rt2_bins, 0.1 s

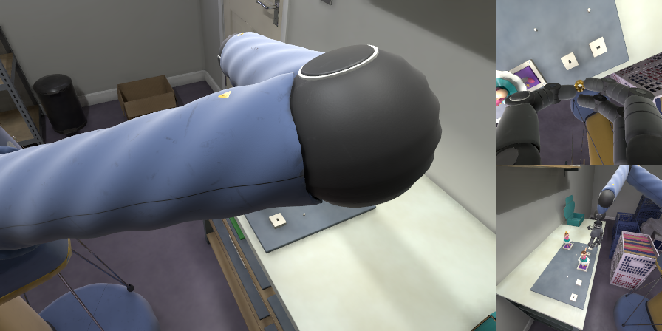R 615 -242 119, 1 -1 -100, -63 -78 0, 6, tips 0 -16 159, 15 16 160, -15 8 159. Camera 252 -729 764, 42 59 -69, 82 -57 1

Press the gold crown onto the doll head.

0 134 139 139 127 128 107 255 128 129 127 128 128 128 128 127 128
